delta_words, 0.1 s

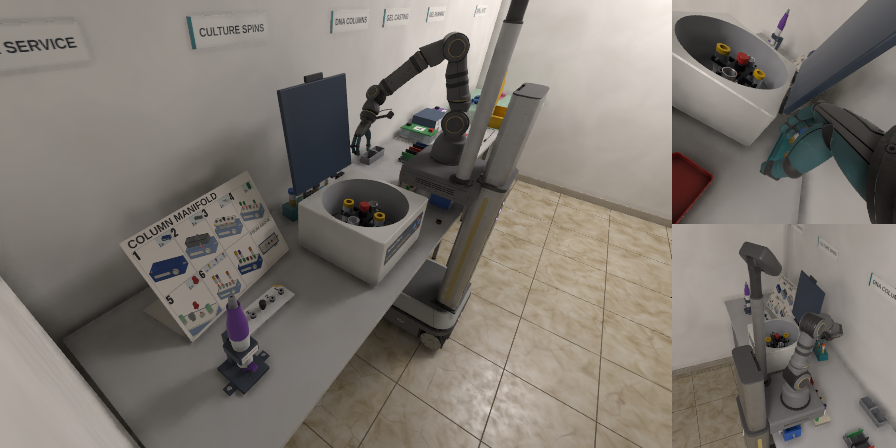R 135 532 1193, 13 98 -13, -70 0 -72, 48, tips 13 9 104, 17 70 105, 4 70 105. Base. Camera 1517, 3 60 80, 100 -5 0

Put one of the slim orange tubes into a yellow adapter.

R left 46 down 18 away 12 tipaway 3 ccw 2 tipleft 3 open 1t500500500i500499500m500500500
